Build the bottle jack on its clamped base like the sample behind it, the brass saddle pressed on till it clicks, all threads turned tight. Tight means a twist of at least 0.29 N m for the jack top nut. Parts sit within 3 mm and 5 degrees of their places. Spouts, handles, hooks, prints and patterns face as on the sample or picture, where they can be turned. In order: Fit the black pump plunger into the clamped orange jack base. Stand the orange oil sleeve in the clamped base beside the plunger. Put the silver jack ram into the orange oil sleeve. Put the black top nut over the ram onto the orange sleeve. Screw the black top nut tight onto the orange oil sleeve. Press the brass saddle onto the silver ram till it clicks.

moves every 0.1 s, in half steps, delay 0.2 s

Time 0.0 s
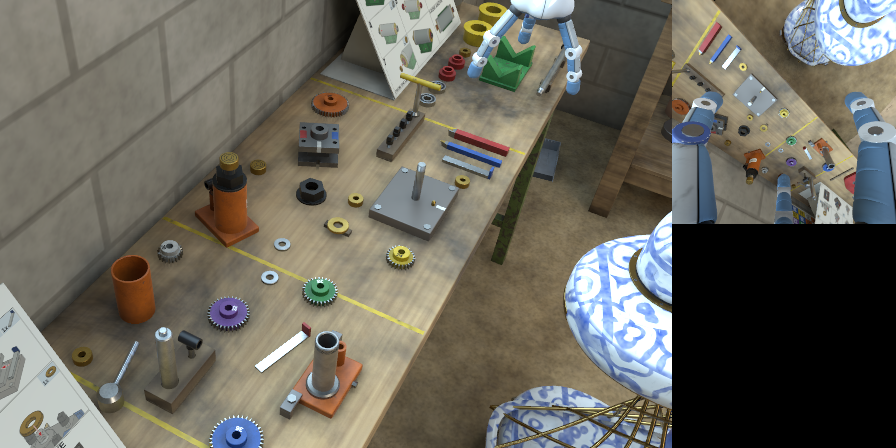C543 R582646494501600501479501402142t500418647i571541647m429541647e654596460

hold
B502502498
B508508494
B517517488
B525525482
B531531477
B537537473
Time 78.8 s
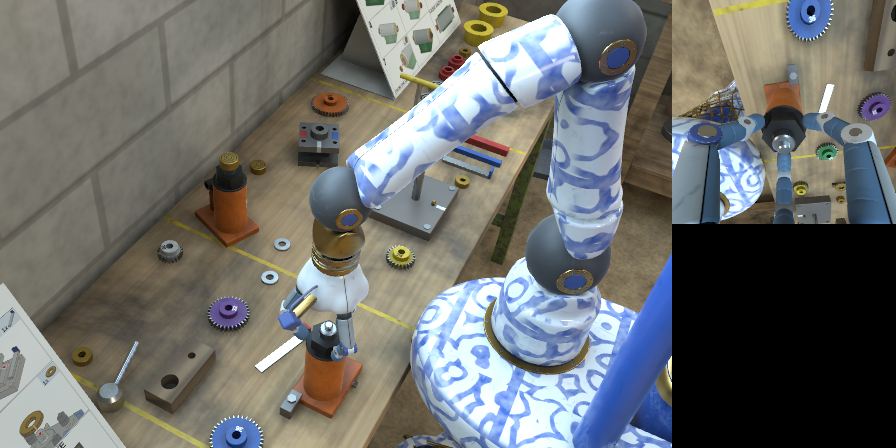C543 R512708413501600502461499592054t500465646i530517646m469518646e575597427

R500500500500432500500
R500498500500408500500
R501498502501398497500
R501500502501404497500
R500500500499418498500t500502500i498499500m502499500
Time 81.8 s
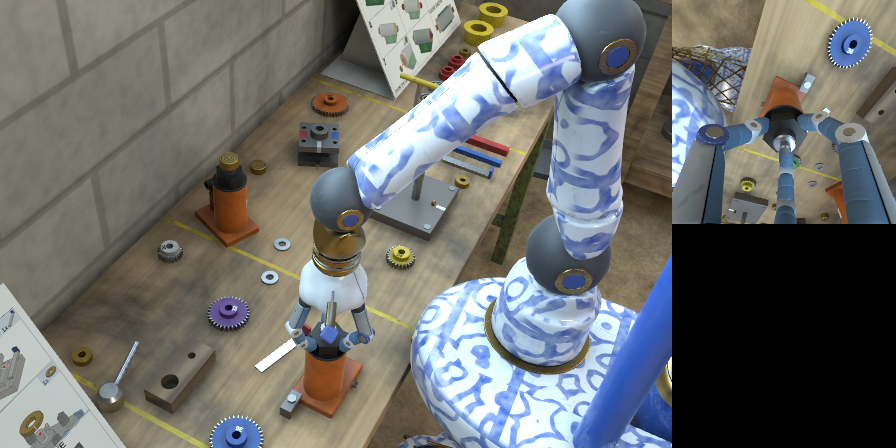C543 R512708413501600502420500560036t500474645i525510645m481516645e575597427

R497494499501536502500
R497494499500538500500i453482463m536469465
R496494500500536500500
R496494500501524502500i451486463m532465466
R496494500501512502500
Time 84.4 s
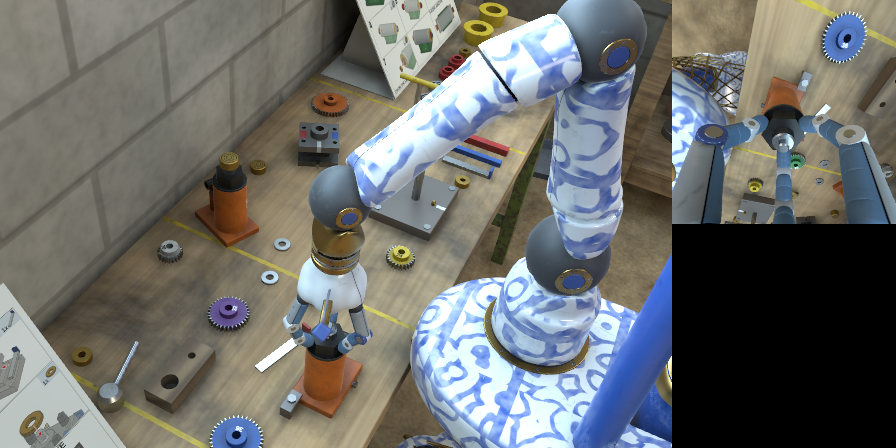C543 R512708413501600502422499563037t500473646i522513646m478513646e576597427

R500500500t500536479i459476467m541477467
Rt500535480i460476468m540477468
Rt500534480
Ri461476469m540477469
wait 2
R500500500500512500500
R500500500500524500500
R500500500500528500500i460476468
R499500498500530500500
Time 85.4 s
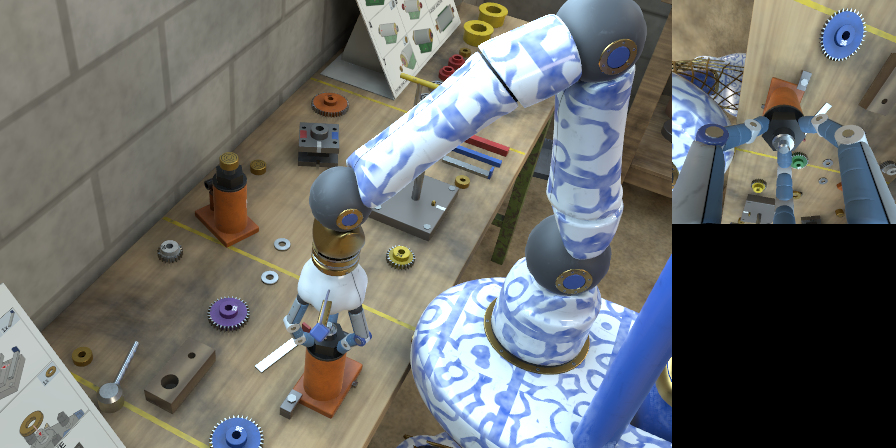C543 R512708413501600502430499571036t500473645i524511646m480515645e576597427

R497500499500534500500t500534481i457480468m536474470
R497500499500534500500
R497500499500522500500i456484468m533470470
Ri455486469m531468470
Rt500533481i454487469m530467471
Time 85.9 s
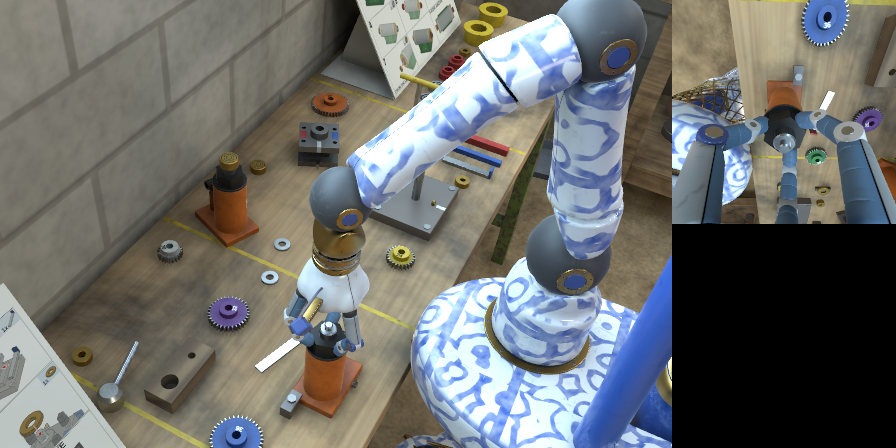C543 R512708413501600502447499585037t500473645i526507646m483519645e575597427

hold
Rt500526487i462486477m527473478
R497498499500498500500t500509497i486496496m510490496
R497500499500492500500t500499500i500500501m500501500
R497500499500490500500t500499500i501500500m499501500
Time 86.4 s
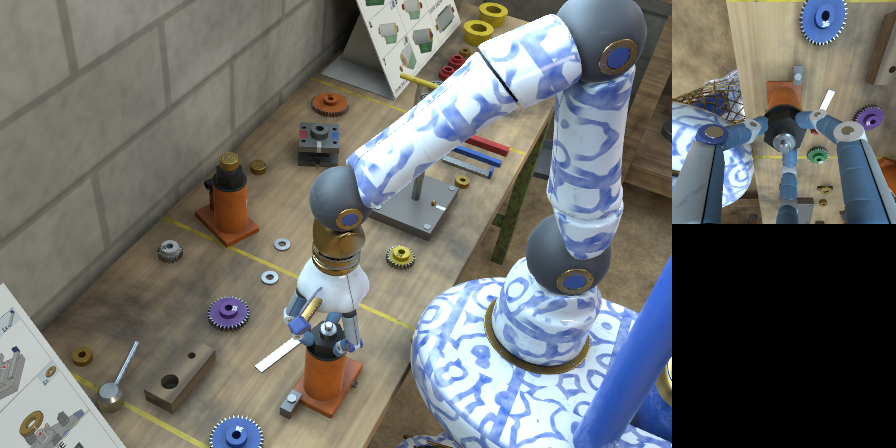C543 R512708413501600502446499584038t500473646i526508646m483519645e575597427

R497500499500488500500t500499499i501500499m499501499
R498500501500488500500t500499499i502501499
R500500500500488500500t500495500i505504500m495502500
R500500500500488500500t500493501i504507501m491501501
R500500500500486500500i502507501m490499501
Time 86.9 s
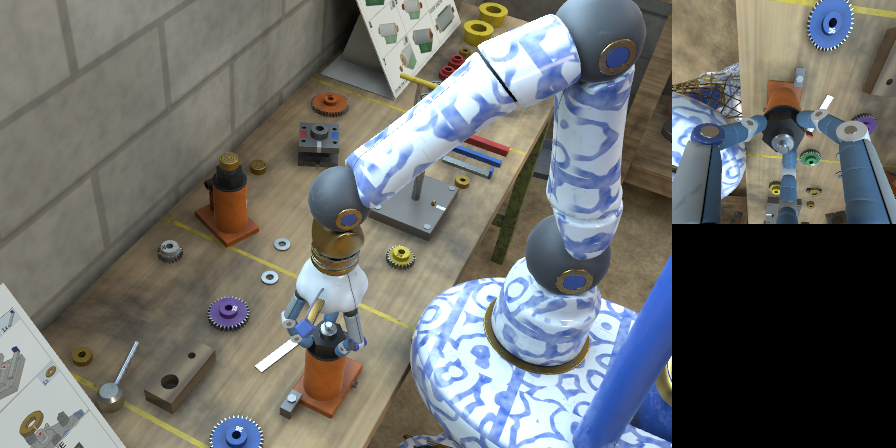C543 R512708413501600502437499577045t500469645i529510646m479521646e575597427

R501500502500486500500t500498501m493498501
R501500502500488500500t500502500i496501500m501495500
R500498500500488500500t500508500i491497500m508493500
R500498500500490500500t500509500i493497500m507495500
R500500500500494500500t500511497i486493495m512492495
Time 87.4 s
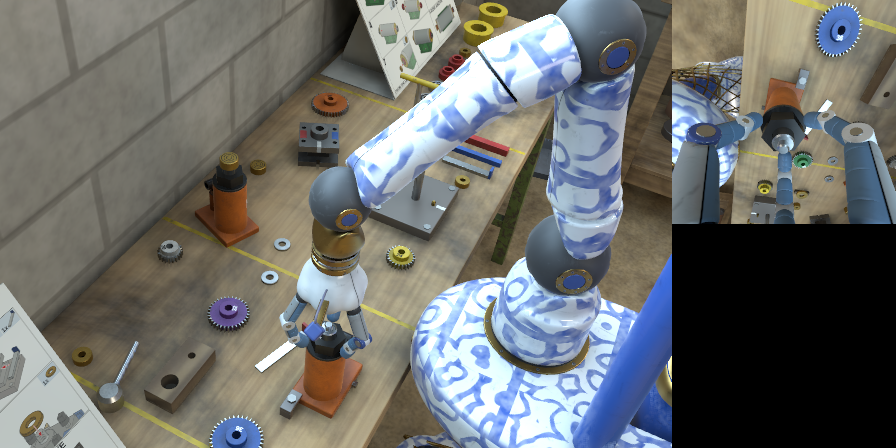C543 R512708413501600502427499568045t500469646i526515647m474515647e575597427

Rt500499500i499500500m502499500
Rt500514495i482489492m518490492
Rt500529486i466480477m534480477
R500500500500502500500t500540475i455474459m545474460
R500498500500512500500t500538477i456475462m543475462
R500498500500522500500t500536478i458475464m542476464
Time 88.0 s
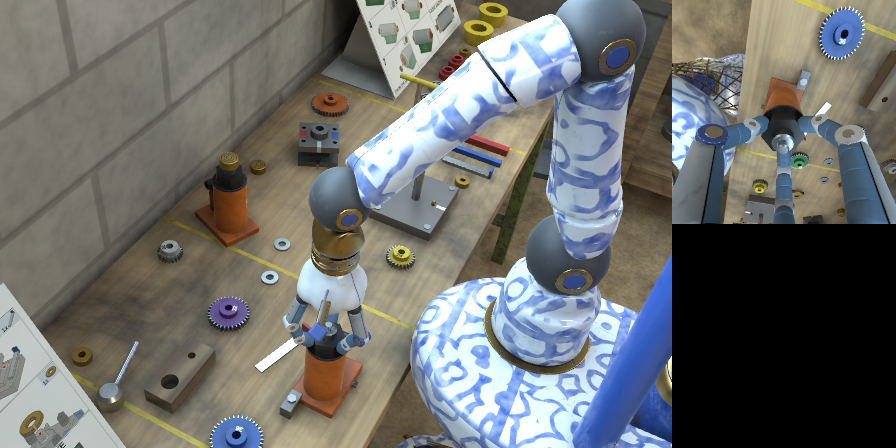C543 R512708413501600502427499568036t500473645i522513646m478513646e575597427

R500498500500528500500t500535479m541475465
R500498500500530500500i458476465
R500498500500532500500
R500498500500532500500
R500498500500520500500
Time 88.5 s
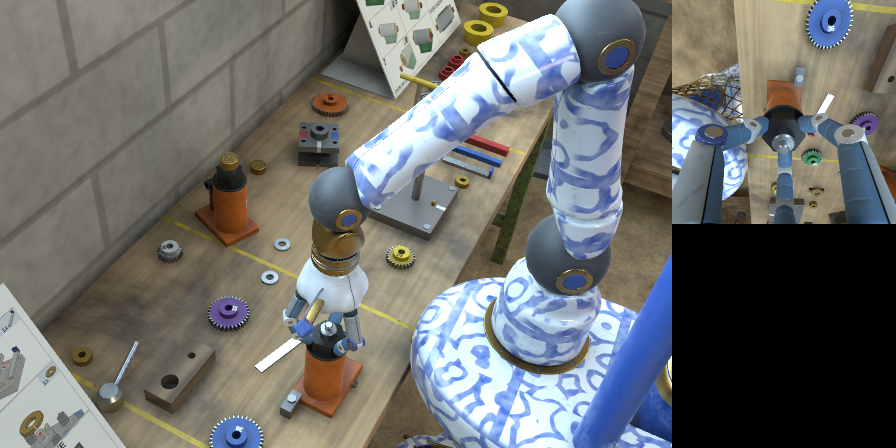C543 R512708413501600502445499584036t500473645i523512646m479514646e575597427

Ri457478465m539474466
hold
hold
R500498500500516500500
R500498500500532500500
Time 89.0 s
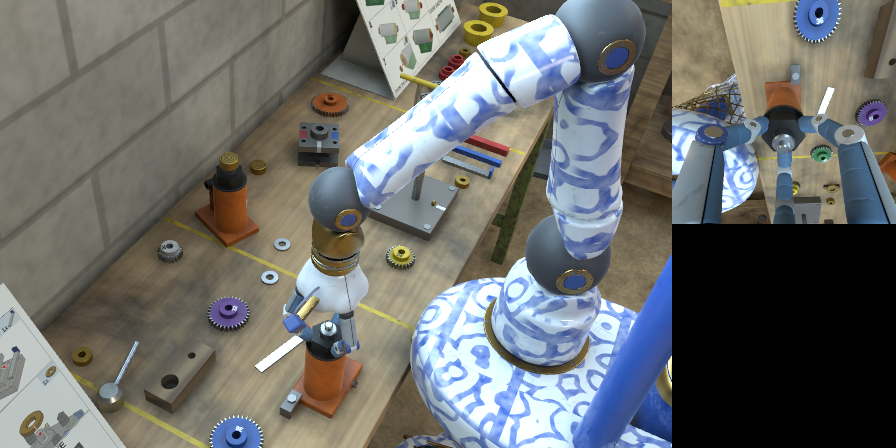C543 R512708413501600502453499588036t500473645i523513646m478513646e575597427

R500498500501538502500
R499498498501538502500
R497498499500538500500
R498498501498536501500
R498498501498534501500
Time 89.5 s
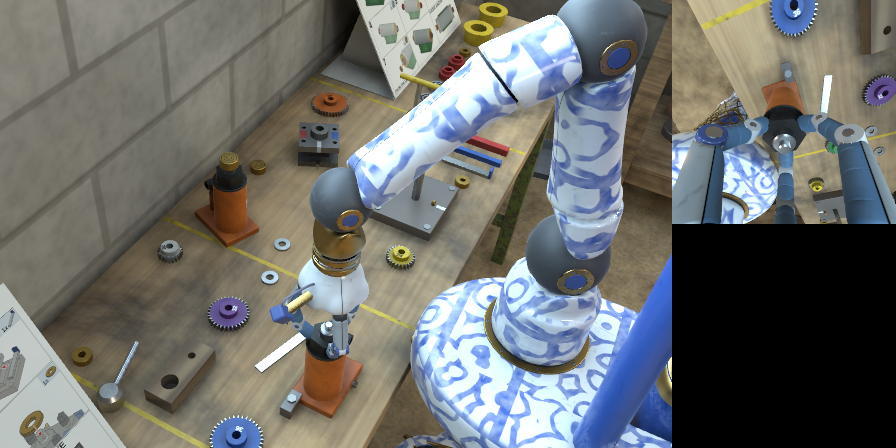C543 R512708413501600502483498599036t500473645i524511646m480515645e575597427

R498498501500534500500i456479465m538472466
R497498499500532500500
R497498499501530502500
R498498501501528502500
R498498501500526500500
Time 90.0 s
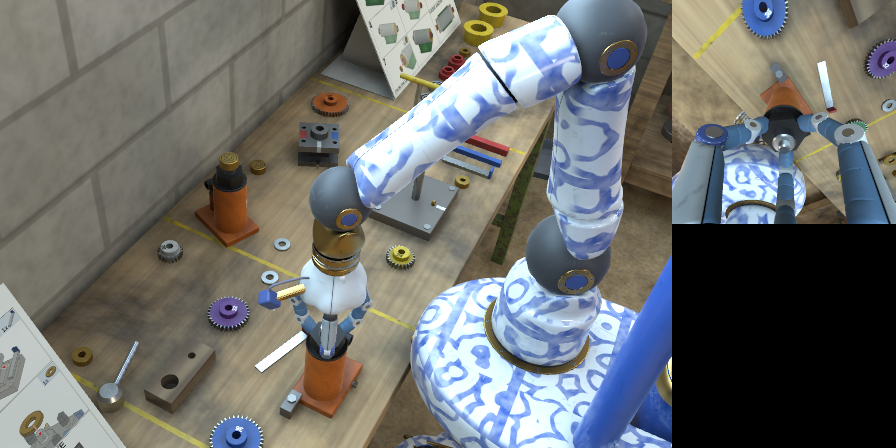C543 R512708413500600502515498599036t500473645i524511646m480515645e576597426

R498498501500526500500i455480465m537471466
R498498501500524500500
R498498501500524500500
R498498501500524500500
R498498501501524502500
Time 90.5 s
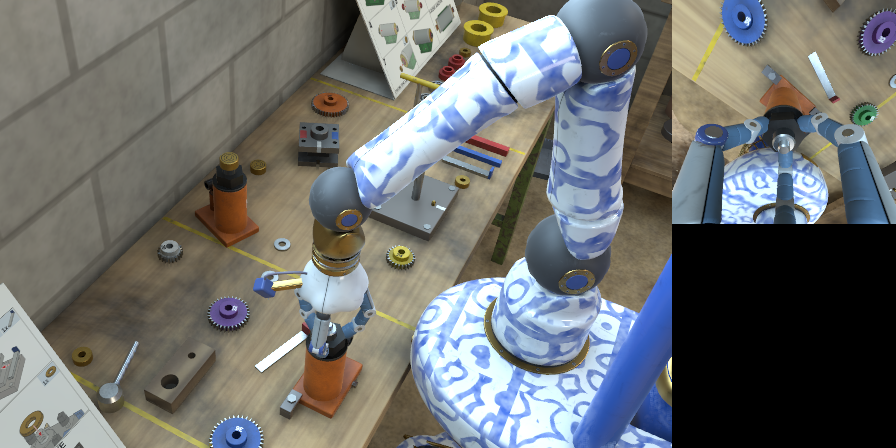C543 R512708413501600502534498594036t500473645i523512646m479514645e575597426

R498498501501524502500
R498498501498522501500
R498498501498522501500
R498498501500524500500
R498498501500524500500
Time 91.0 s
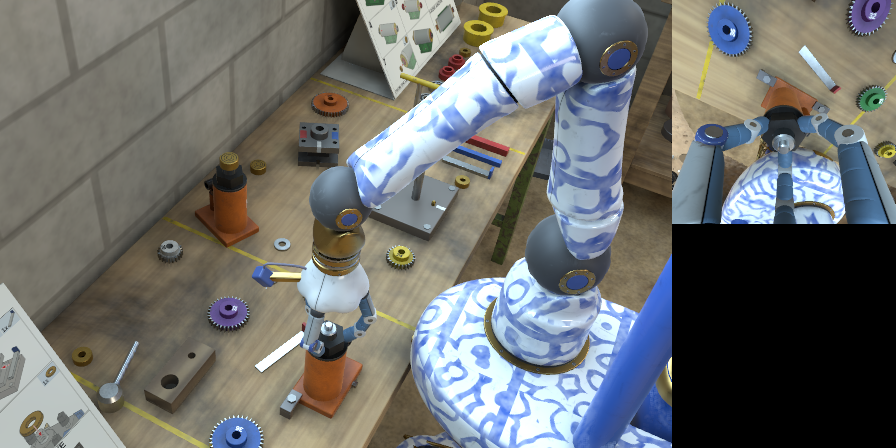C543 R512708413501600501554498584036t500473645i523512646m479514645e576597426

R498498501501522502500
R498498501501522502500
R498498501500524500500
R498498501500524500500
R498498501500522500500
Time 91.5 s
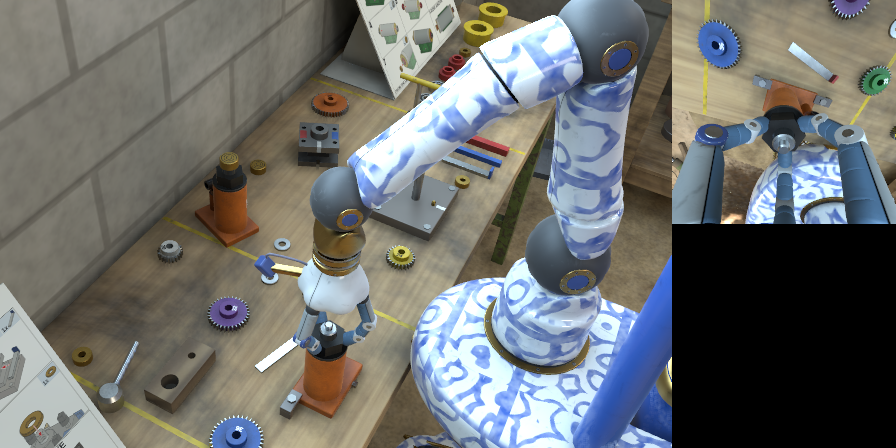C543 R512708413501600502570498571036t500473645i523512646m479514645e576597426

R498498501501522502500t500534480i455480465m538471466
R498498501501524502500
R498498501500524500500
R498498501500524500500
R498498501501522502500
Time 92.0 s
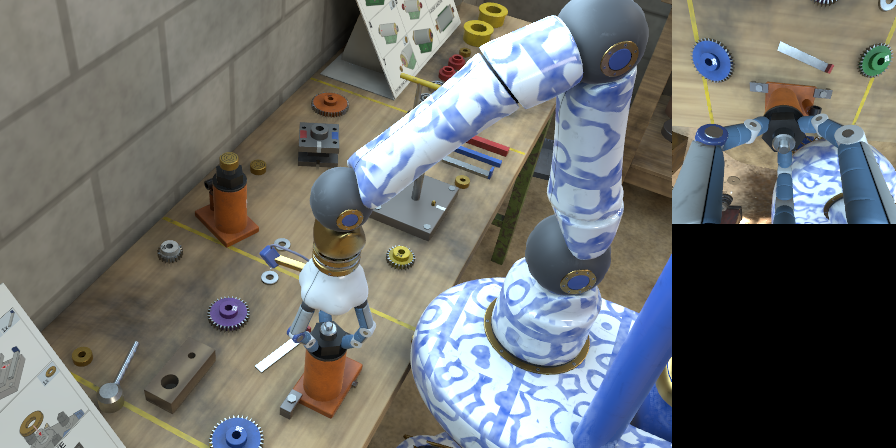C543 R512708413501600502582498558036t500473645i523512646m479514645e575597426

R498498501501514502500i454482465m536469466
R498498501500508500500
hold
Ri453484465m535467466
R498498501500500500500t500527487i462483475m532474475
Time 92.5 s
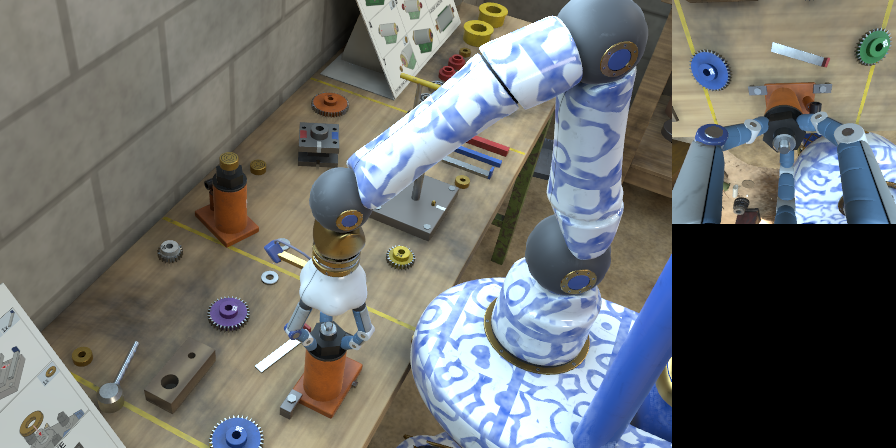C543 R512708413501600502587498550036t500474645i524511646m480516645e576597426

R498498501500488500500t500510497i485495495m511490495
R498498501500474500500t500499500i500500501m500500501
R498498501500464500500t500499500i501500500m500501500
R498500501500464500500t500498499i502499499m500501499
R499500503500478500500t500498500i502499499m501501499
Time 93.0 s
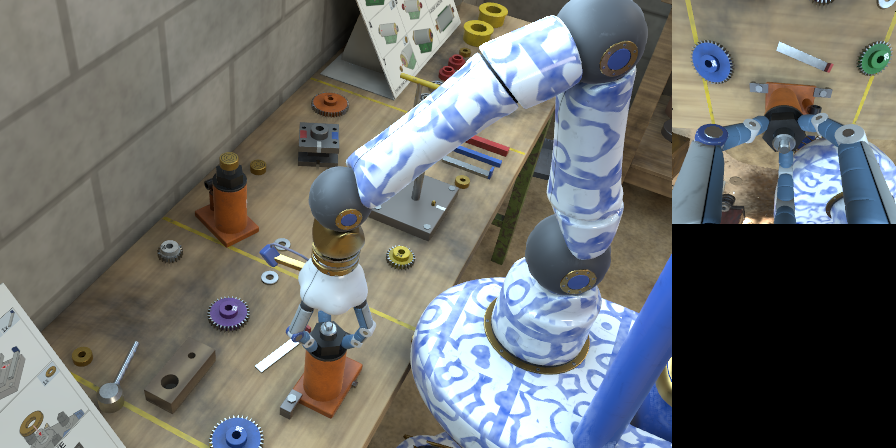C543 R512708413501600502573498568041t500471646i526513647m476517647e576597426

Rt500494500i506503499m496503499
Rt500491501i509506500m491504500
Rt500493501i507506500m489504500
Rt500496501m493501501
R502498499i501502500m498500500
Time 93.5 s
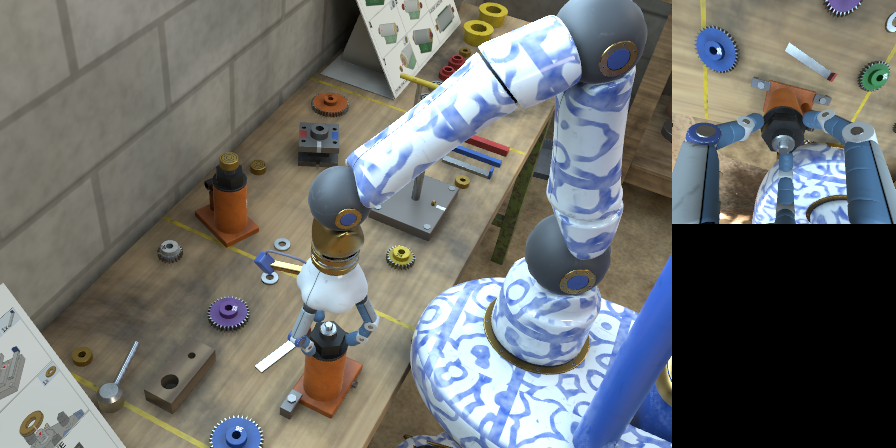C543 R512708413501600502569498572060t500463646i534518646m467521646e575597426

R502488499t500499500m500499500
R500472500
R499452503498498501500
R498440510t500503500i498500500m502498500
R493450532500494500500t500505500i496498500m504497500
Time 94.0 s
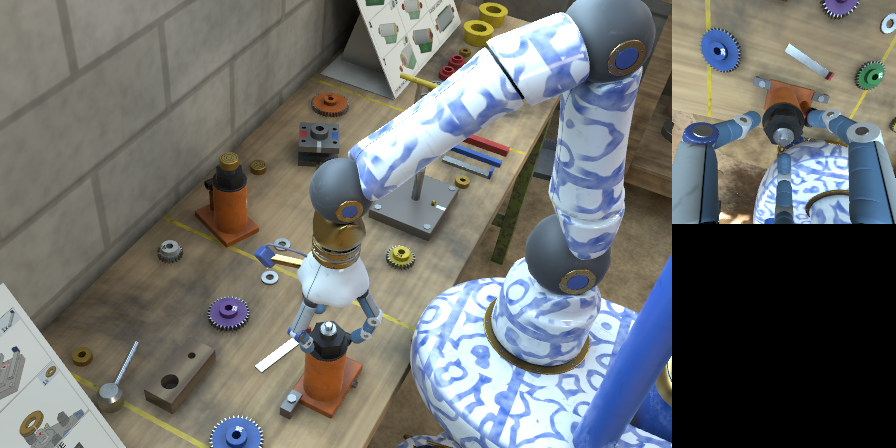C543 R512700414500600501569499573062t500461646i534519646m466520647e580596426

R486470555502490499500
R479486578500486500500t500504500i496498500m504498500
R477494594500482500500t500501500i499500500m501500500
R474498602500480500500t500508498i490495497m511494497
R475500604500480500500t500501500i499499500m502499500
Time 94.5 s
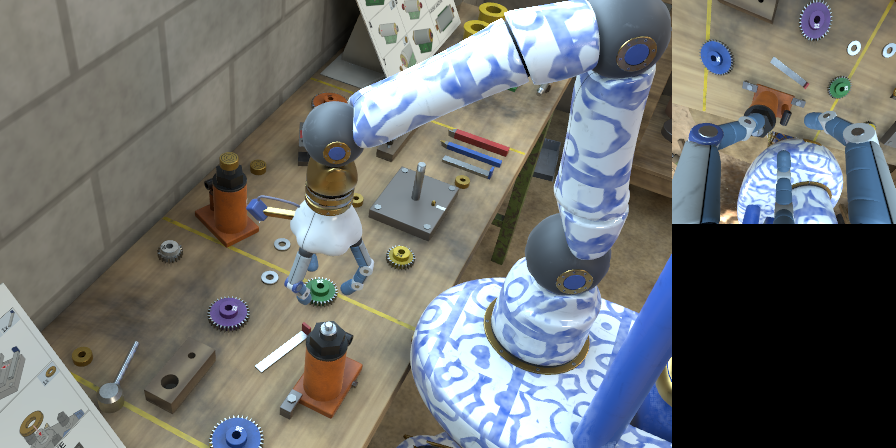C543 R508694430500600501561499580052t500467646i530517646m470517647e581596429

R475500604502480499500t500505499i494497499m506496498
R475498604503480501500t500497501i503501502m497502501
R474500602501480502500i502501501
R476500601501480502500
R475500604501482502500
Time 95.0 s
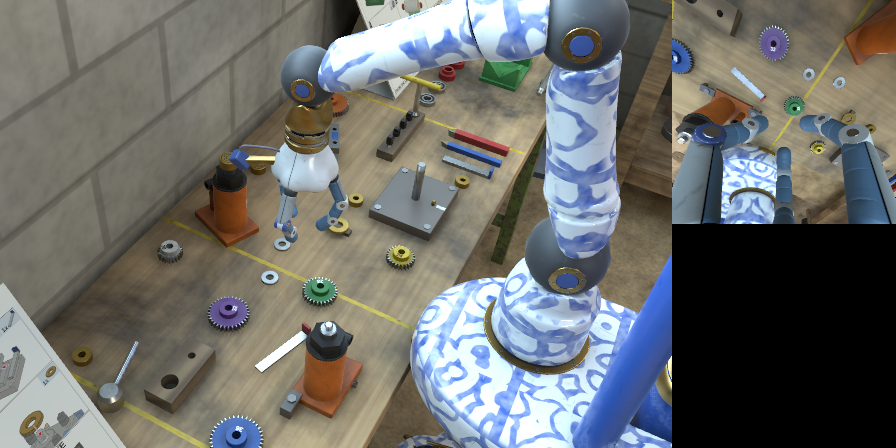C543 R501693459501600500544499590045t500469646i527515646m474515646e571598435

R474498602503482501500
R474498602503480501500
R476500601500480500500
R476500601500480500500
R474500602501480502500
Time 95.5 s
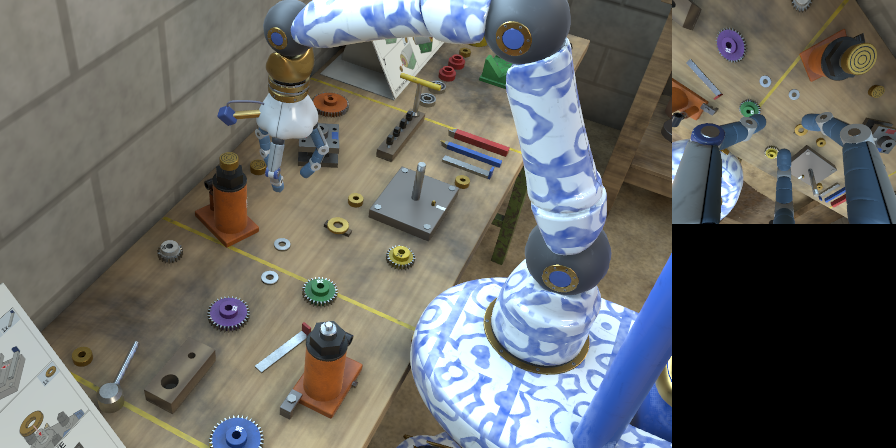C543 R494693490501600500525500597047t500468646i527516646m473516646e559604446

R474502602501480502500
R478506600501482502500
R479520589501484502500
R480534577503484501500
R480548577503482501500
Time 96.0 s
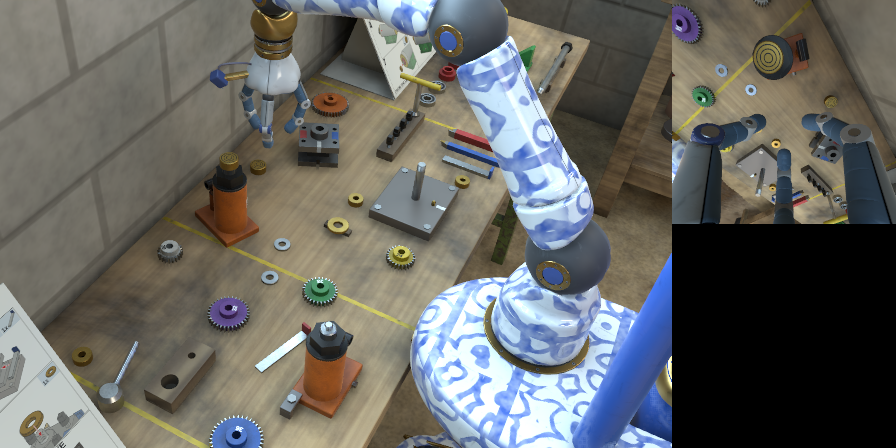C543 R488695514501600499509501600047t500468646i527516646m473516646e547617462

R480560577501480502500
R480568577501480502500
R481572573501482502500
R485580559501486502500
R489584543502490504500
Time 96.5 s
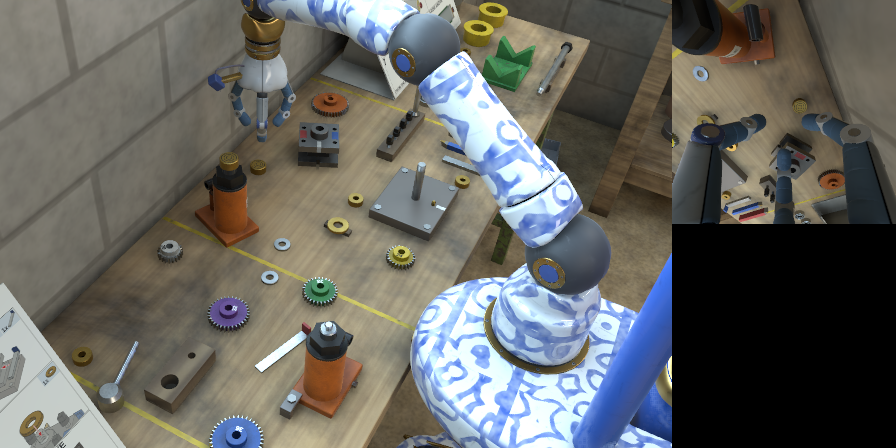C543 R483711535501600499491501600047t500468646i527516646m473516646e539638479

R492570521
R496552506503498501500
R498534501
R500520500
R500508500
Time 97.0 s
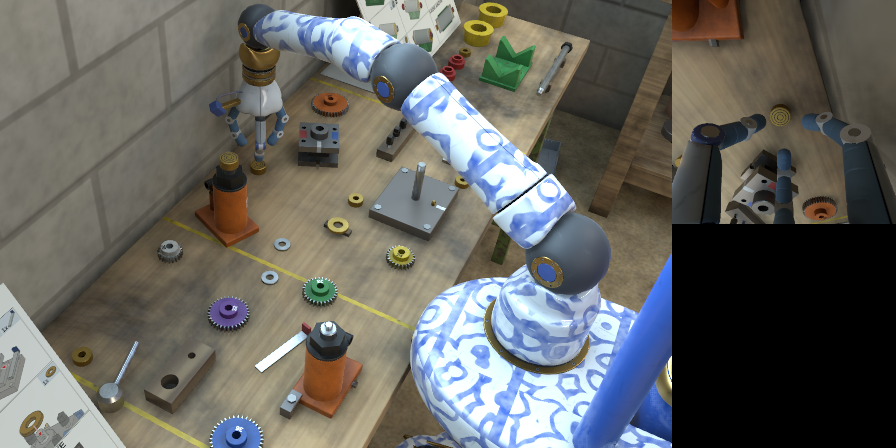C543 R481728541500600500486500599047t500468646i527516646m473516646e536649484

hold
R499500498
hold
hold
R500498500
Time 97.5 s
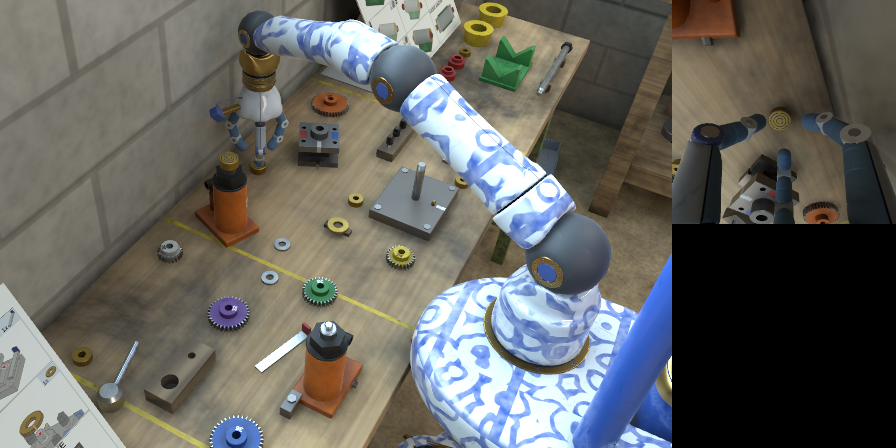C543 R481730541500600500486500599047t500468646i527516646m473516646e536650484

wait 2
R501508497
R502518495
R502528495
R502534495t500502500i498499500m502499500
R503528497t500508500i493496500m506496500
